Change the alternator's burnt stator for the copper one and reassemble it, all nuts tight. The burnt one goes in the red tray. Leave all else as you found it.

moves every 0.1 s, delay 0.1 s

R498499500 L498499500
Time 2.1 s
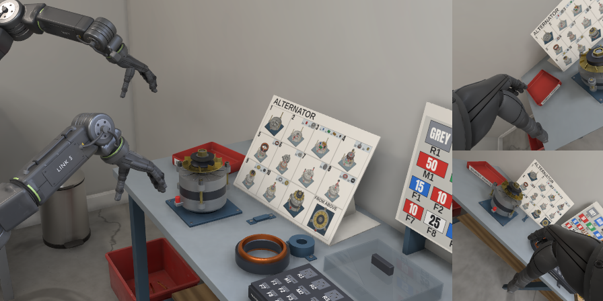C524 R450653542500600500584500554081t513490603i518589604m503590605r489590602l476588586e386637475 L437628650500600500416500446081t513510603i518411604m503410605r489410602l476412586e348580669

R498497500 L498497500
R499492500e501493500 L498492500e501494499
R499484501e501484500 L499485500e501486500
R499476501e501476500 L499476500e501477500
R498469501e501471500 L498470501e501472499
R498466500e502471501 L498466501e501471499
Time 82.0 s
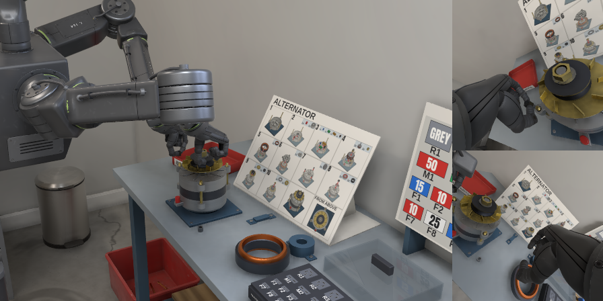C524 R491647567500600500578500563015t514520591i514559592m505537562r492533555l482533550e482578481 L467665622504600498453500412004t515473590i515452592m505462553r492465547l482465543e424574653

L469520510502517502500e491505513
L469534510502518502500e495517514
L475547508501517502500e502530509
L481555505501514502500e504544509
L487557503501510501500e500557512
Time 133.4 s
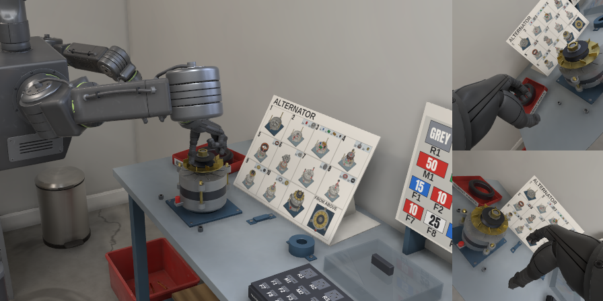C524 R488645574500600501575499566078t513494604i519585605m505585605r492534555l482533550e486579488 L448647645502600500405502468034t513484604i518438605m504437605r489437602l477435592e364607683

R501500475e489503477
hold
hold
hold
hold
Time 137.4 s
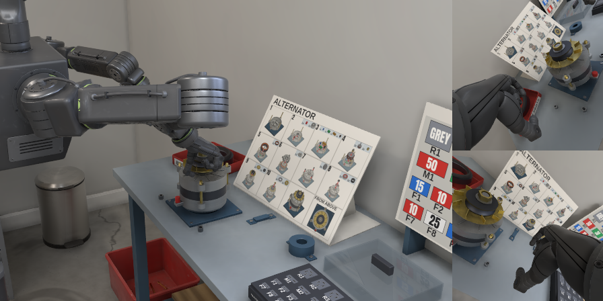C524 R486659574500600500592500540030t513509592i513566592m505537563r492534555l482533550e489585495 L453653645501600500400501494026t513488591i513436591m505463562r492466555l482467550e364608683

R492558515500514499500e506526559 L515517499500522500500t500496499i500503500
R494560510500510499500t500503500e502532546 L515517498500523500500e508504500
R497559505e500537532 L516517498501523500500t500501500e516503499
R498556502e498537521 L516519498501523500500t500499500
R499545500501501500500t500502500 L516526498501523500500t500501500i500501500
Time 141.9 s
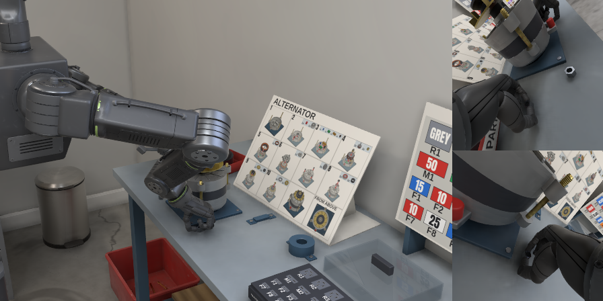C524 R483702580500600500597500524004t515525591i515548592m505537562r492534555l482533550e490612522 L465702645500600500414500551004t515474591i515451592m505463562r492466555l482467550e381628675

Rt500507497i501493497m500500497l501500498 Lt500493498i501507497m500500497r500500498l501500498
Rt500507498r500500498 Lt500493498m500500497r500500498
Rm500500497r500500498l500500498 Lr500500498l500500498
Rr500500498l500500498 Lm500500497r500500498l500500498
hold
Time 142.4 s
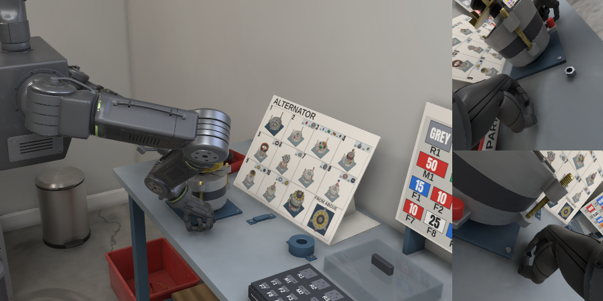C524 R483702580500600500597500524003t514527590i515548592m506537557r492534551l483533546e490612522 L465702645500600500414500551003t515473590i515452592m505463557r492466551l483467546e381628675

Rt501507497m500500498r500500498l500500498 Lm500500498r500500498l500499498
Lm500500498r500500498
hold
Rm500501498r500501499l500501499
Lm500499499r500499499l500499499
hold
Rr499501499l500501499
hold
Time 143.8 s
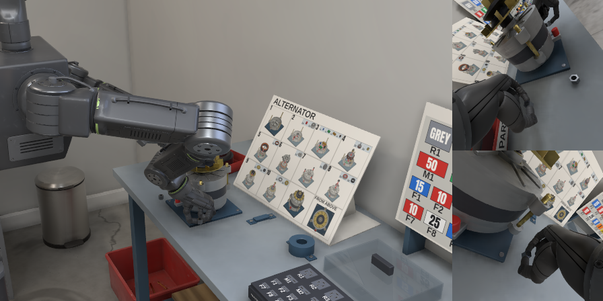C524 R483694580500600500597500524004t515527590i515548592m506538553r491535547l482535543e491607521 L466694645500600501414499551004t515473590i515452592m505462553r491464547l482465543e380625677

R499434504500505500500e502446501 L516436493500508500500e504484505
R499433508500510500500e497435517 L527438490500513500500e528478500
R500444518500516500500e491435536 L538446484500517501500
R501461530500520500500e485448551 L546456477500521501500
R501483534500518500500e483466554 L550470468500522500500
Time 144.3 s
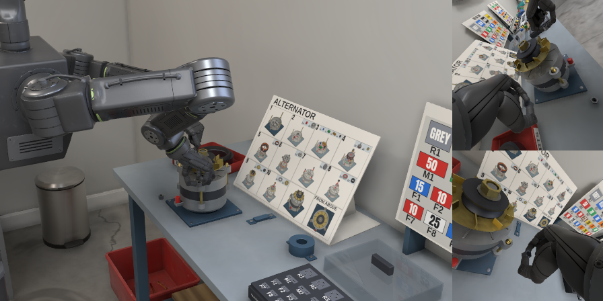C524 R483669583500600500599500513004t515527590i515548592m506538553r491535547l482535543e491585523 L475670641500600501423499564004t514473590i515452592m505462553r491464547l482465543e386616678

R500502526500513500500e485484546 L552483460500522500500
R499510514e489494532 L551494455500521499500
L549501453500520500500
R499504499500501500500 L539508460500517499500
L525516473500511499500
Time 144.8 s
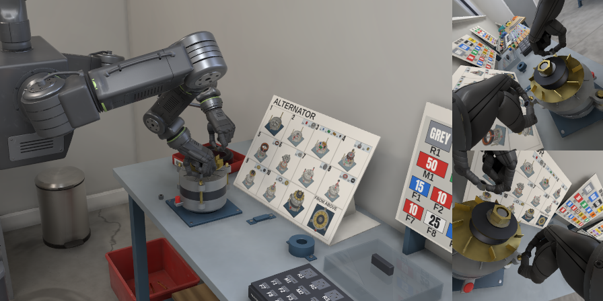C524 R484669592500600500600500498004t515527590i515548592m506538553r491535547l482535543e486577540 L497665625499600500446499584004t514473590i515452592m505462553r491464547l482465543e412615665

R499500499 L511518487
hold
hold
L499501500
hold
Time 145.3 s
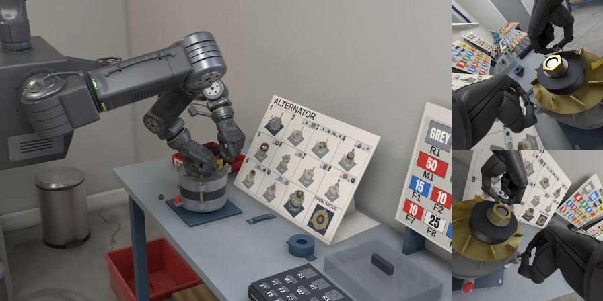C524 R484669592500600500600500498004t515527590i515548592m506538553r491535547l482535543e485577540 L501669621500600500452500588004t514473590i515452592m505462553r491464547l482465543e420618656

hold
R500503499 L499503498
R500507499 L499506498
R500510500 L499508499
R500509500 L499508499
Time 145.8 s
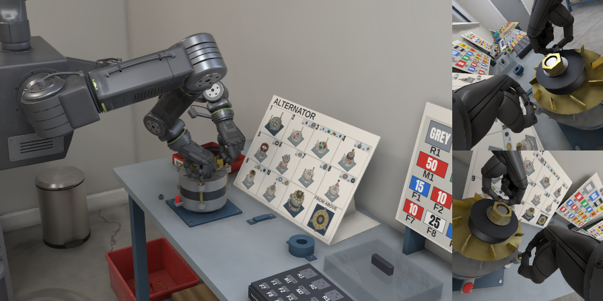C524 R484671592500600500600500498004t515527590i515548592m506538553r491535547l482535543e486578541 L501671620500600500452500588004t514473590i515452592m505462553r491464547l482465543e420618656

R500506500 L499505500
Rt501505498i501494497r500501499 Lt501495498i501506497
Rt500502499i500498499r500501500 Lt500498499i500502499
Rt500499500i500501500r500499500 Lt500501500i500499500
R499500499t500499500i500502500r500499500 Lt500501500i500498500
Rt500498500i500502500 Lt500502500i500498500
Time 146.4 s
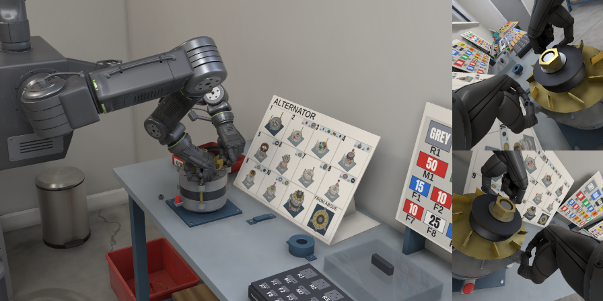C524 R484673592500600500600500498006t515525591i515549592m506538553r491535547l482535543e486580541 L501673620500600500452500588005t514475591i515451592m505462553r491464547l482465543e420620655

Rt500497500i500503500 Lt500503500i500497500
Rt499494501i499507500m500500501r500500501l500500501 Lt500505500i499493500m500500501r500500501l500500501
Rt500496500i499507500m500499505r500499503l501498502 Lt500503500m500501505r500502503l500501503
Rt500499500m500500505l500499504 Lt500501500m500500505r500501505
Rm500500505r500499505l500499503 Lm500500505r500501503l501501504
Rm500500504 Lm500500505r500500502l500500503
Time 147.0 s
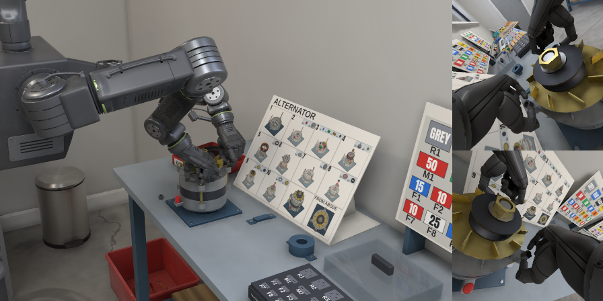C524 R484673592500600500600500498014t514520591i514557592m506537557r492534550l482533545e486580541 L502673620500600500452500588013t514479591i514443592m505463557r491466550l482466545e420620655

Rt500501500m500499504r500500503l500500503 Lr500500502
Rr500500503
Rr500500502 Lm500500501r500500502l500500501
Rl501500501 Lr500500502
hold
Lr500500501
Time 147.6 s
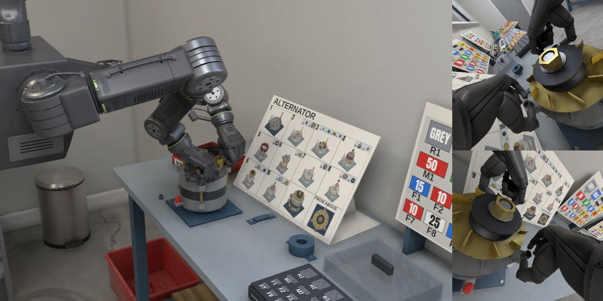C524 R484673592500600500600500498013t514521591i514557592m506536562r492533555l482533549e486580541 L502673620500600500452500588013t514479591i514443592m505463562r491466555l481466549e420620655

R499500500502500500500l500500501 L498499500499500502500
R498499500504500500500 L498499501498500504500
R493499495505500500500 L492499502497500505500
R486499487e502498494 L483499503
R492499484 L482499496
R509499487 L492499485
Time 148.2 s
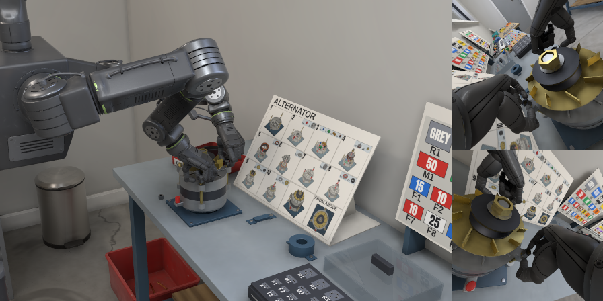C524 R482673591500600504600500498013t514521591i514557592m506536562r492533555l482533550e486580539 L500673621495600498452500588013t514479591i514443592m505463562r491466555l481466549e420620655

R520499502 L510499484
R519499522 L529499495
R503500530e493504522 L528499512
R482499525e491504526 L512499525
R476501506e495501515 L493500523e492497512
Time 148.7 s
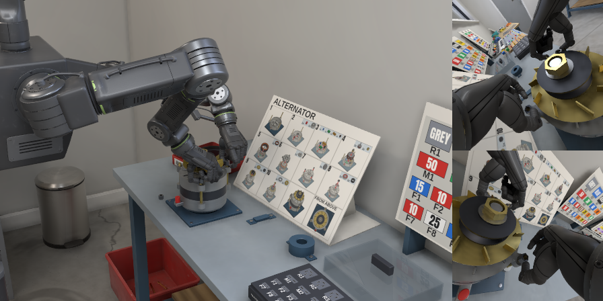C524 R486672592500600505600501498015t510520592i514557592m506536562r492533555l482533550e486580539 L503672619494600498452500588016t520482592i514443592m505463562r491466555l481466549e424619650

R480500481t502501499e502498494 L474501508t497498499
R495499469e506496481 L470499486t499499500
R514498473e508495475 L482498471
R521499492501500500500i500497498e504498487 L503499474
R519499518t499500500i500499499 L526499492
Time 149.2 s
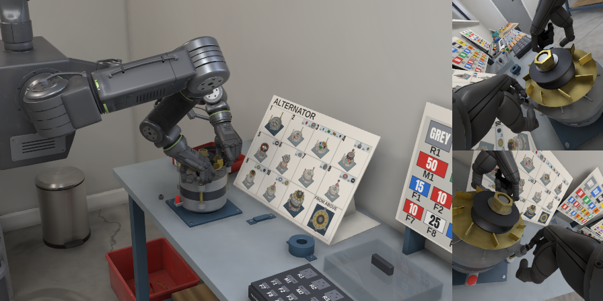C524 R482673589500600505600500498013t515521590i514558592m506536562r492533555l482533550e487579539 L498673621495600497452500588013t514478591i514441592m505463562r491466555l481466549e419619657

R504501531 L528500513
R484500526 L513500527
R477501507t504502499 L493501524t494497499
R480501480e501497496 L474501507t497498499
R495499468t501500500 L470499486
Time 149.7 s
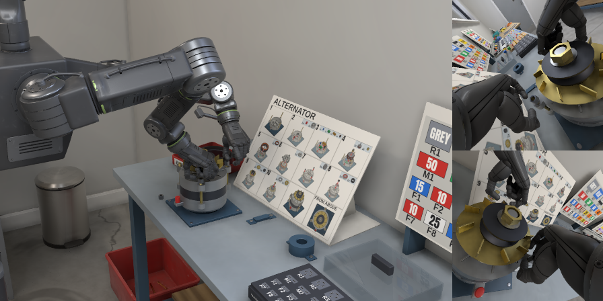C524 R483673596500600505600500498013t514521590i514557591m506536562r492533555l482533550e485581543 L504673624495600497452500588013t515479591i514443592m505463562r491466555l481466549e424619651

R514498473 L483497471
R521498493 L503498475t500501500
R519499519 L526499492
R504500531e493505522 L528501513t501500500
R484501526e491503526 L513501527
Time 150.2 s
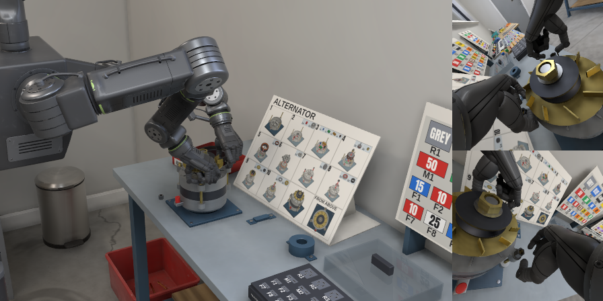C524 R486673590500600506600500498013t514521590i514557591m506536562r492533555l482533550e487579537 L500672617495600498452500588013t514479591i514443592m505463562r491466555l481466549e422620653

R477501507t503502499 L493501524t494496499
R480501480 L473500507e476502529
R494498468 L470498485e477502526
R514498473 L483497470
R521498492 L504499474
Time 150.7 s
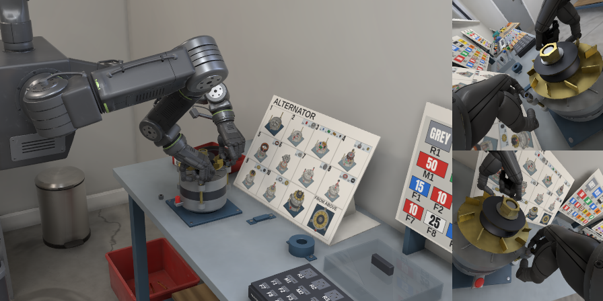C524 R481673592500600505600500498014t515522590i514560592m506536562r492533555l482533550e486579541 L500673623495600497452500588015t514478591i513438593m505463562r491466555l481466549e419619656

R519499519 L526499493
R504501530 L528501513
R484501526e492505525 L513501527
R477501507e494501516 L493501524t494496499
R480501480e501496496 L473501507t498498499
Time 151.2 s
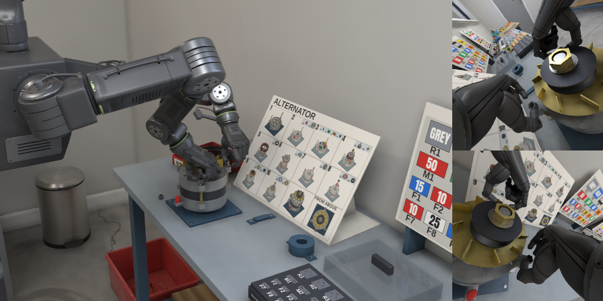C524 R484673595500600505600500498013t514521591i514557591m506536562r492533555l482533550e486580542 L504673621495600497452500588015t516480591i514443592m505463562r491466555l481466549e425619649

R494499468e505495483 L469498486
R514498473 L483497471
R521498493 L504498475
R519499519 L526499492
R504501530 L528501513
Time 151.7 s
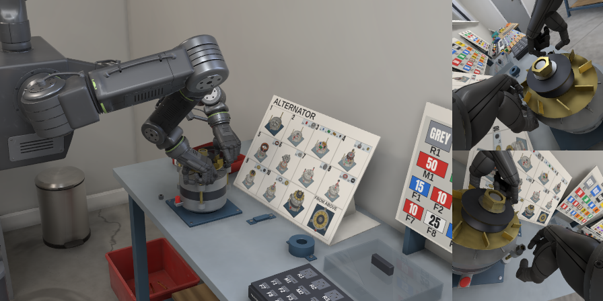C524 R484673588500600506600500498013t515522590i514558591m506536562r492533555l482533550e487578538 L498673618495600498452500588013t514478590i514442592m505463562r491466555l481466549e420620656

R484501526e491505526 L513500527
R477501507 L494501525t494497499
R480500480 L474500507t497498500e476502529
R495498468 L470499486t499500500
R514498473 L482497471
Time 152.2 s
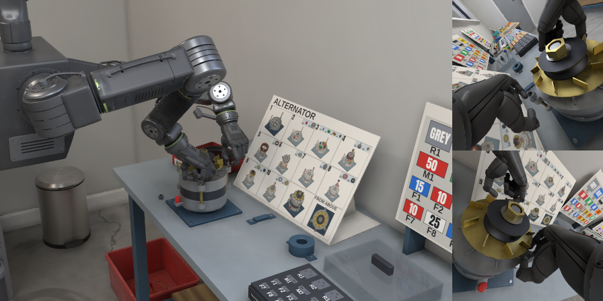C524 R481674594500600505600500498013t514522590i514557591m506536562r492533555l482533550e485579543 L502674625495600497452500588013t514478590i514443592m505463562r491466555l481466549e422620653

R521498492 L503498474
R519499519e498501507 L526499492
R504501530 L528501513
R484501526 L513501527
R477501507 L493501524t494497499
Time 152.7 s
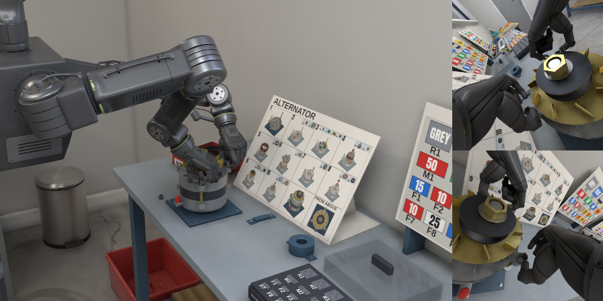C524 R486673592500600505600500498015t511520591i514557591m506536562r492533555l482533550e486579540 L503673618494600498452499588016t521481591i514443592m505463562r491466555l481466549e424619650

R480500481 L474501507t497498499
R495499468e505495483 L470498486t499499500
R514498473 L483497471
R521498492 L503498475
R518499519 L526499492
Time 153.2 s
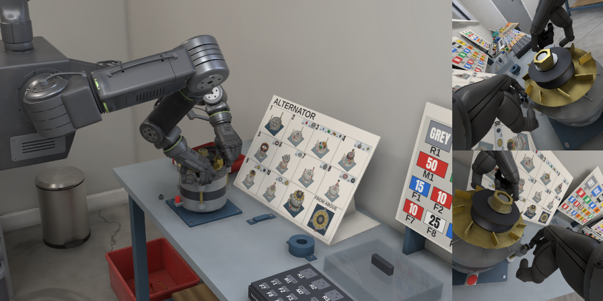C524 R482673589500600506600500498013t515522590i514558592m506536562r492533555l482533550e486578539 L498673621495600498452500588014t514478591i514441592m505463562r491466555l481466549e418620657

R504501531e496512518 L528500513
R484501526 L513501526
R481501511 L499501523
R491500492 L489500504e490499514
R501498483 L486498489
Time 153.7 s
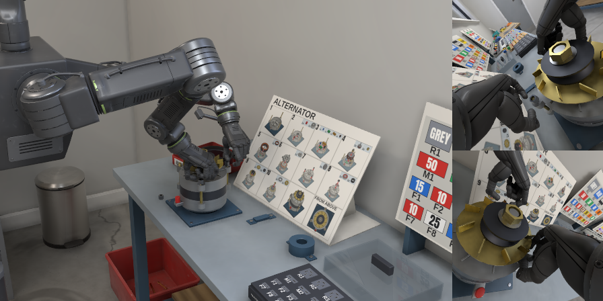C524 R483674596500600505600501498013t514521590i514557591m506536562r492533555l482533550e485581543 L504674624495600497452500588013t514479591i514443592m505463562r491466555l481466549e424620650

L489497485
hold
R501500498
hold
hold
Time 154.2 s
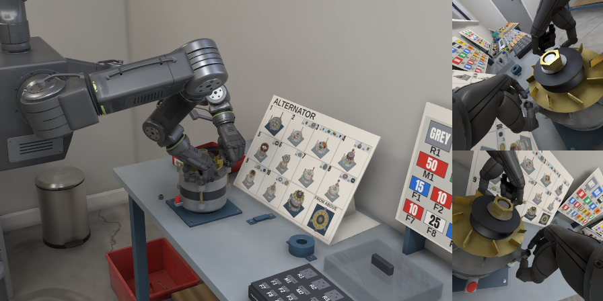C524 R483673592500600506600500498013t515522590i514557591m506536562r492533555l482533550e486580540 L501673620495600498452500588013t514478591i514443592m505463562r491466555l481466549e422619654

hold
L498499499
hold
L498500500
hold
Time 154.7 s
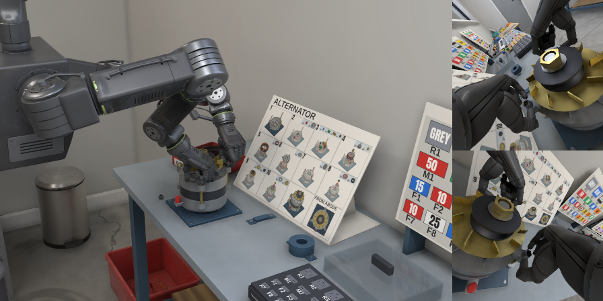C524 R483673592500600505600500498013t515522590i514557591m506536562r492533555l482533550e486580540 L501673621495600497452500588013t514478591i514443592m505463562r491466555l481466549e422619654

hold
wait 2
R499500499 L499499499
R498501497500500499500 L498499499500500499500
R492500491 L489499502
R488499484 L481499502
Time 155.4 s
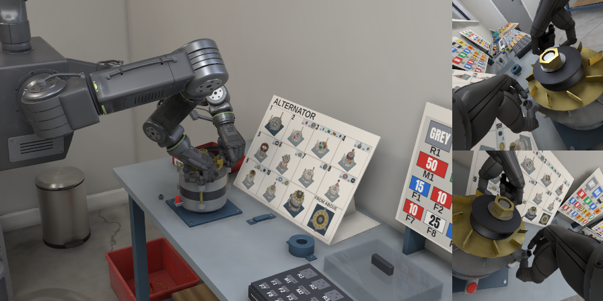C524 R483673592500600505600500498013t515522590i514557591m506536562r492533555l482533550e486580540 L501673621495600497452500588013t514478591i514443592m505463562r491466555l481466549e421620654

R499499485 L486499492
R515499493e503496489 L500499482
R520500512e499500503 L521499487
R513500528e495502517 L532499502
R493500528e492505525 L521499520
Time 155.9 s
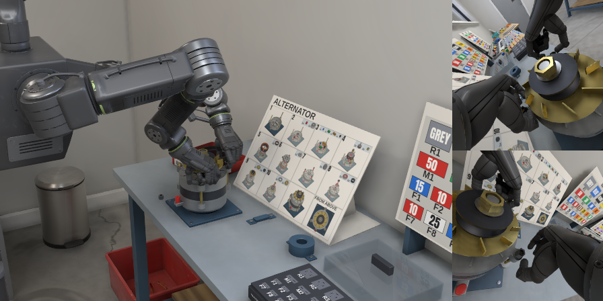C524 R486673590500600505600500498013t513521590i514557591m506536562r492533555l482533550e487580537 L501673618496600497452500588013t515479591i514443592m505463562r491466555l481466549e420620655

R478499518 L502499528
R478501493 L481501517t497497498
R485499472 L468500498
R505498469 L476498477
R519499480e506495480 L492499468t501500500
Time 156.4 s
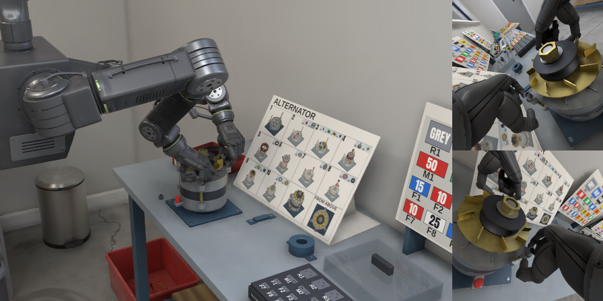C524 R481674591501600505600499498014t515522590i514560592m506536562r492533555l482533550e486581542 L500673624496600497452501588016t514478590i513437593m505463562r491466555l481466549e420620656

R520499506 L515498481i501506498
R512500528 L530500502i500501499
R493500530 L522501522
R479500518t502501500 L503501529t496499500i500499500
R478501492e498499505 L482501517t494497499e483499522
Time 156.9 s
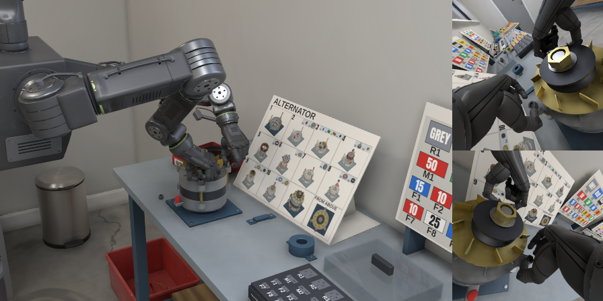C524 R484673595501600505600499498013t514521591i514557591m506536562r492533555l482533550e486581541 L504673621496600497452500588014t517480591i514443591m505463562r491466555l481466549e424620650

R486500471e504495487 L468499497t498499500
R505498469e506493479 L475498477
R519499480 L491499467t501500500
R520498507 L515498481i501506499
R513500527 L530499501i500502500
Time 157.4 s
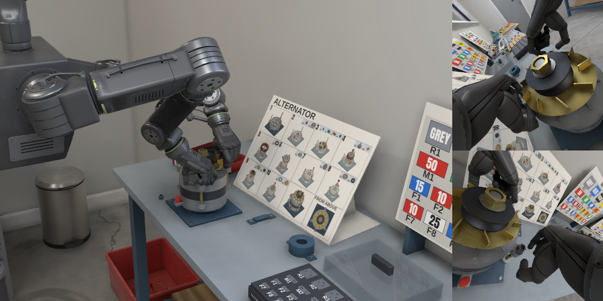C524 R484673588501600506600499498013t514521590i514558591m506536562r492533555l482533550e487579538 L498673618496600498452500588013t514478590i514442591m505463562r491466555l481466549e418620657

R494501530 L522500522
R479500518e492503522 L503500530t496499500i500499500
R478501493 L482501517t494497499
R485499472500500500500 L468500497t498499500
R504498469 L475498477
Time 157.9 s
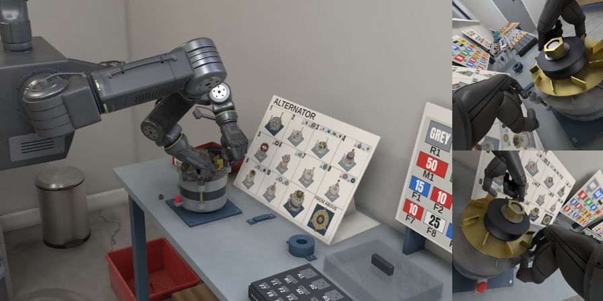C524 R481674594500600505600500498013t514521591i514558591m506536562r492533555l482533550e485581544 L502674625496600497452500588013t514479591i514442592m505463562r491466555l481466549e422620652

R518499480 L492499468t501500500i501504499
R520498506e501500497 L516498481i501506499
R513500527e495503516 L530499502i500502500
R494501530 L522501521
R479500518 L503500530i500499500
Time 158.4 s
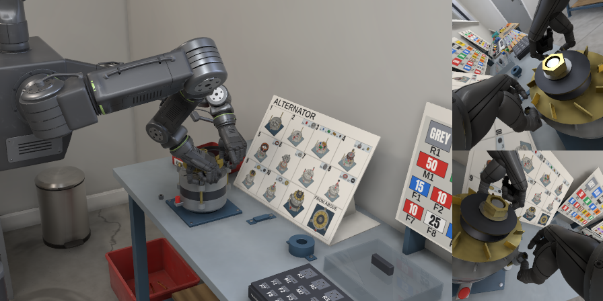C524 R486673592500600505600500498014t512520591i514557591m506536562r492533555l482533550e486580539 L503673618495600498452500588016t520482591i514444592m505463562r491466555l481466549e423620652

R478501493 L482501517t495497499e483499522
R486499471 L468500497
R505498469 L475498477t500499500
R519499480e506495480 L491499467
R520499506e500499499 L515498482i501505498
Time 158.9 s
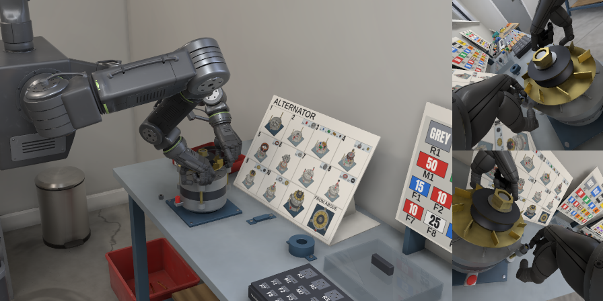C524 R482674589500600505600500498013t514521591i514558592m506536562r492533555l482533550e486580540 L498674621496600498452500588014t514478591i514441592m505463562r491466555l481466549e418620657

R513500528e495502516 L530500501i500501500
R494500530 L522501522
R479500518 L503500530
R477501493 L482501517t494497499
R486500471 L468499497t498499500
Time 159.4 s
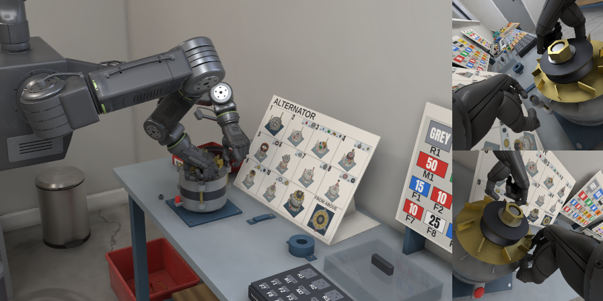C524 R483674596500600505600500498013t514521591i514557591m506536562r492533555l482533550e485580543 L504674624495600497452500588013t515479591i514443592m505463562r491466555l481466549e424619650

R504498469e507494478 L475498477
R519499480e506494481 L492499467t501500500
R520498506 L516498481i501506498
R513500528 L530499502i500502499
R494501530 L522500522
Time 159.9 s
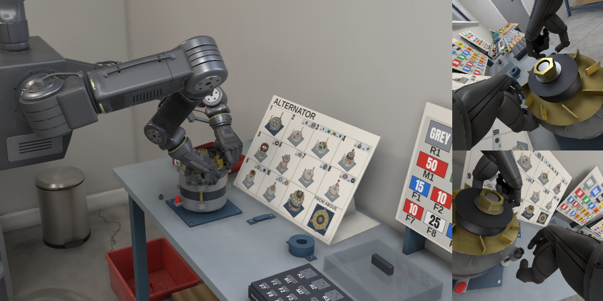C524 R485673589501600505600500498013t514521591i514557591m506536562r492533555l482533550e487579538 L500673617496600498452500588013t515478591i514443591m505463562r491466555l481466549e420621655

R479500518 L503500530t496499499i500499500
R478501492e498499504 L482501517t495497498
R486499471e503495488 L468500497e473503531
R504498469e506493479 L475498477
R518498480e506495480 L491499468t501500500i501504499
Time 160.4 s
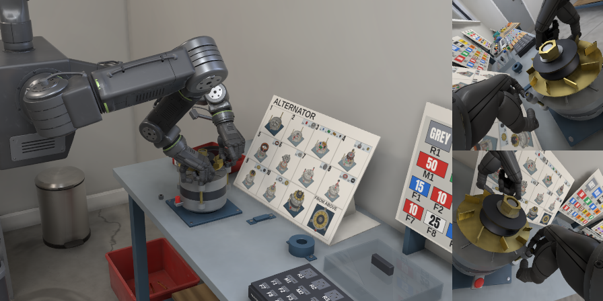C524 R481674591500600505600500498014t514521591i514560592m506536562r492533555l482533550e485580543 L500674624496600497452501588016t514478590i513437593m505463562r491466555l481466549e420620655

R520498506e501500497 L515498481t501500501i501506499
R513500528e496506515 L530499501i500501500
R494501530e493506523 L522500521
R480500519e492505522 L505500529t496498500
R485501500 L493501515t494496499
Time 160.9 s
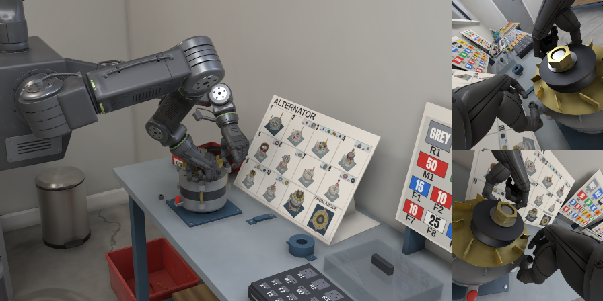C524 R484674595501600505600500498014t514521591i514557591m506536562r492533555l482533550e485580542 L504673621496600497452500588014t517480591i514443592m505463562r491466555l481466549e424619650

R497499486 L487500495t498499499
R504498483 L488498484
R504498488
hold
R501500500 L499499499
